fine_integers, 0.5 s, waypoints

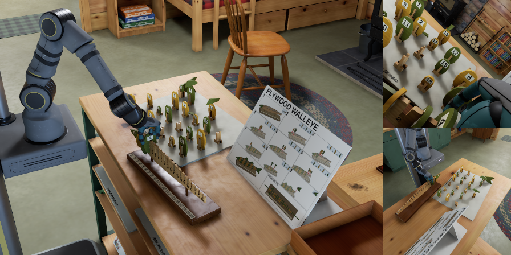R 371 -197 107, -1 12 -99, 99 14 1, 28, tips 13 11 105, 13 66 105, 5 38 53. Base. Camera -118 -1549 1059, 36 76 -53, 90 -43 0
37105,-19652,10695,-19992,-23116,-1264,2828,1294,1129,10452,1294,6641,10503,498,3794,5268,0,0,0

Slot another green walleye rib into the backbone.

37121,-19668,9322,-19998,-23122,-1258,1294,1375,3294,10045,1465,4783,10132,498,3796,5259,-1,1,0
